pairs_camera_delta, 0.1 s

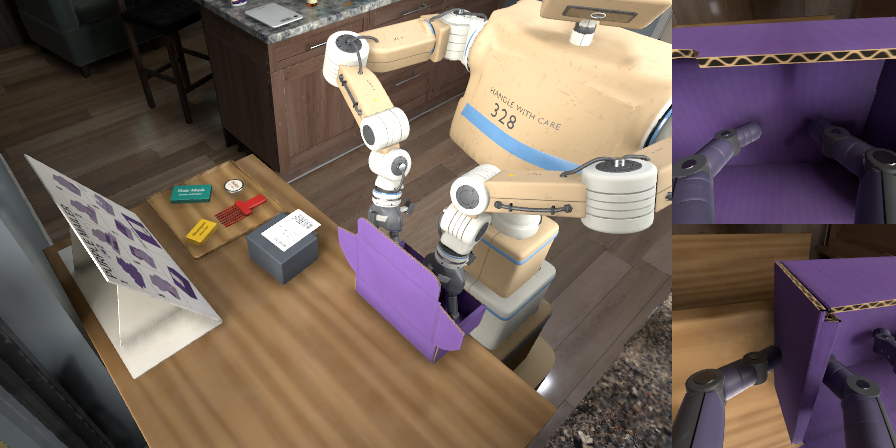R 100 93 1041, -4 93 35, 61 30 -73, 4, tips 0 -8 143, 0 12 144. L 184 184 963, -19 80 57, 63 55 -55, 39, tips 0 29 147, 0 -27 147. Base. Camera 830, 1 -71 -71

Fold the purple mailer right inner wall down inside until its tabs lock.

R: position x=+1 y=+5 z=+2 rotation rx=+9.4 ry=-5.4 rz=+5.5 grip=-4 thumb thumb_x=+0 thumb_y=+15 thumb_z=-8 index index_x=+0 index_y=-27 index_z=-16 | L: position x=+1 y=+6 z=+6 rotation rx=+0.2 ry=+0.2 rz=-0.1 grip=+19 thumb thumb_x=+0 thumb_y=+4 thumb_z=+0 index index_x=+0 index_y=-15 index_z=+3 | base forward=+0 left=+0 turn_left=+0.0
